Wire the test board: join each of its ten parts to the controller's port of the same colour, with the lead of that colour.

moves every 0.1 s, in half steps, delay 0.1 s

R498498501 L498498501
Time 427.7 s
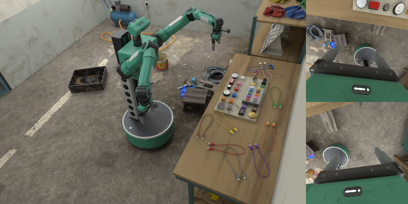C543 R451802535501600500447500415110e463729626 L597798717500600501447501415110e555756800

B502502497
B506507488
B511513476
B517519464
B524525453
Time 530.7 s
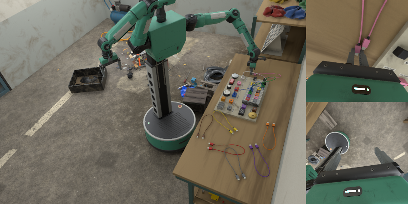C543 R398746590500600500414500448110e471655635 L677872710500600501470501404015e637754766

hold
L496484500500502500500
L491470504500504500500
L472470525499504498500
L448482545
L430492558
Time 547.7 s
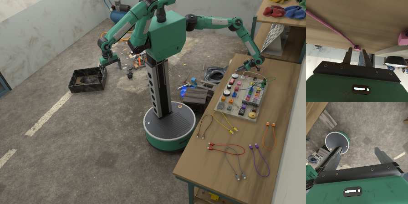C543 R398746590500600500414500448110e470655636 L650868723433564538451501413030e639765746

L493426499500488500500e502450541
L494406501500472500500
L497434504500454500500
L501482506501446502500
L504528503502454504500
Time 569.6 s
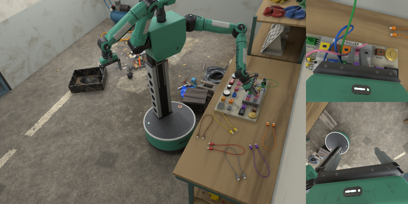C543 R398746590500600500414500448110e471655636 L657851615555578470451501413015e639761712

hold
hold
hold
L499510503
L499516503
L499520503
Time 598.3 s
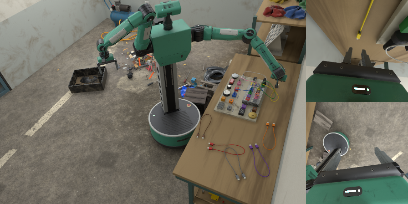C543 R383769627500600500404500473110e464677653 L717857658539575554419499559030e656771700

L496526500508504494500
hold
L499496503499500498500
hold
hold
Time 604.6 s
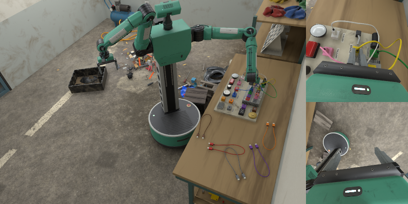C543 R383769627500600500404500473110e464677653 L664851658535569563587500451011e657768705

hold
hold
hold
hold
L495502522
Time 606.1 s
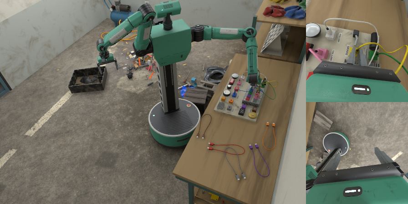C543 R383769627500600500404500473110e464678653 L669856660535569563587500451011e657769705

L480496514
L484498512
hold
L498508501
L498514501
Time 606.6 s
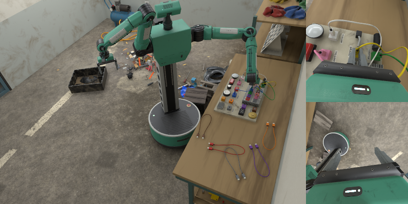C543 R383769627500600500404500473110e464678653 L666856662535570563588500452011e657769707

hold
hold
hold
hold
L498512501
L498518501
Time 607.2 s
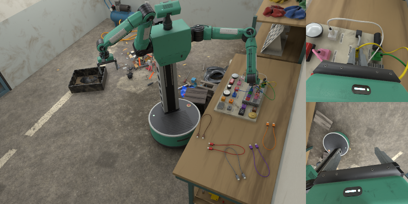C543 R382769627500600500404500473110e464678653 L666857662535569563588500452011e657770706

L498522501
L498526501
hold
L498518501
hold
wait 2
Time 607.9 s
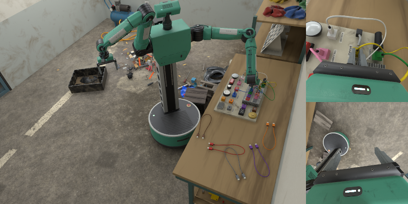C543 R382769628500600500404500473110e464678652 L666859662535569563588500452011e657771705

L498508501
L498498501498502501513
hold
L497498504500500500500
hold
L497496504
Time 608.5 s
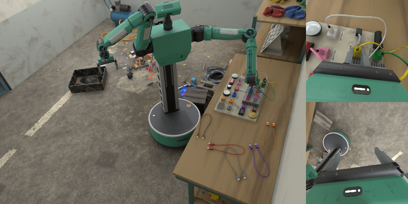C543 R383769627500600500404500473110e464678653 L666859661535570563587500451024e657771706

L498496501
L496494497
L494488492
L489476485
L484454476e498480486
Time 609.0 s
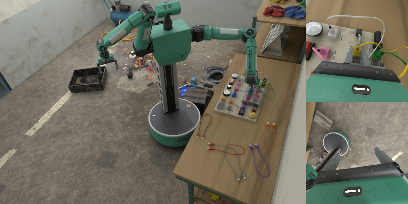C543 R383769627500600500404500473110e464678653 L666857660535570563587500451024e657770706

L483432473498500501500e498472487
L485410478487500506500
L489394487476500514500
L494390496461500521500
L496394502451500528500
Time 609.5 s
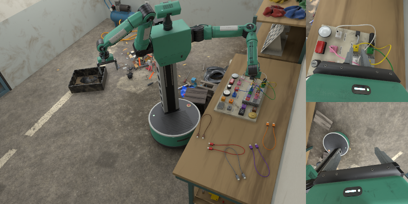C543 R382769627500600500404500473110e464678653 L662836655530579553587500451024e658763711

L498396501446500530500
L497402499449500529500
L497438499468500517500
hold
L497498499498500501500
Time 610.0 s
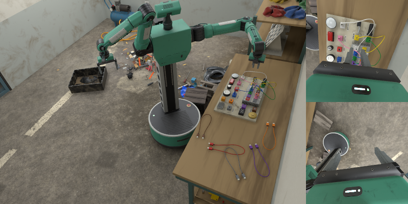C543 R382769628500600500404500473110e464678653 L662814655510598518587500451024e659762737

hold
hold
L497498504
hold
B500496502
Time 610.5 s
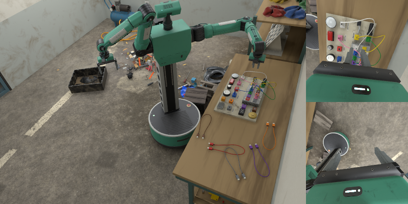C543 R383769627500600500404500473110e464678653 L662814654510598518587500451024e659762738

B501484509
B503468518
B505454526
B505447529
B505447529
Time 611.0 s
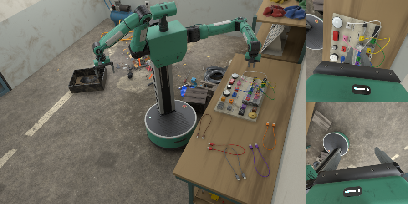C543 R375769616500600500406500467110e456678646 L653815659509598519590500456024e647762741

B504455525
B503468519
B501485510
B502494504
B505492505
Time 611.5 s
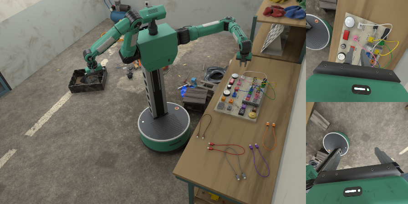C543 R366769601500600500408500461110e445678637 L640814663508598519593500463024e627762746

B509484510
B513475516
L486492493502500499500 B518468520
L492494497 B522461524
B525456527
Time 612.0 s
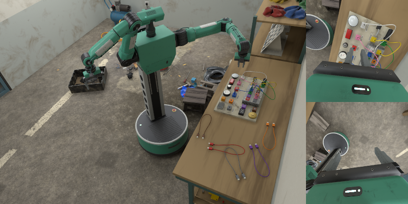C543 R364769585500600500410500456110e441678626 L635814662507598520595500468024e619762743

B528451531
B531447535
B533444537
B534441539
B535439539
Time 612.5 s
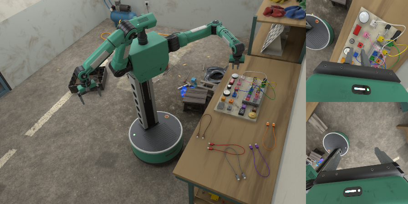C543 R363769548500600500416500445110e434678600 L622815657504598521598500480024e597762736

B536437540
B536438540
B536439540
B535441538
B532444536
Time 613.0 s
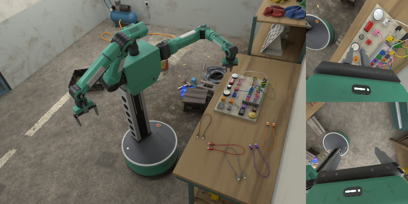C543 R367769504500600500425500434110e430678565 L607814650501598521600500494024e570762725

B530448534
B528452531
B524457528
B520463524
B517470520
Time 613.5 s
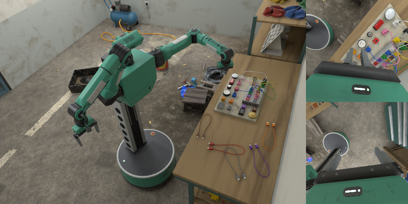C543 R375769469500600500433500425110e430678537 L596814642498598521600500506024e550762712

B513477514
B509484510
L499500503 B505492505
B505496504
B513493509
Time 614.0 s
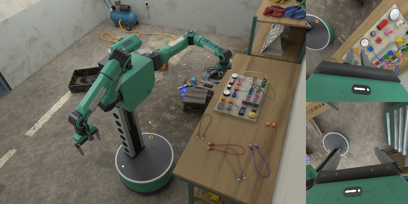C543 R378769457500600500437500423110e431678525 L593814639498598521600500510024e543762706

B527485517
B539479524
B548475529
B553473533
B552472533
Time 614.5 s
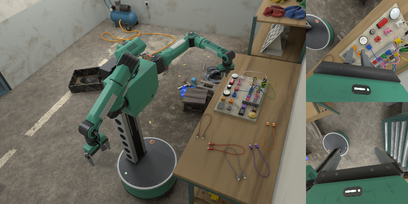C543 R399769436500600500443500418110e443678510 L598814634496598521598500518024e543762698

B546475530
B538480525
B528486518
B514493509
hold
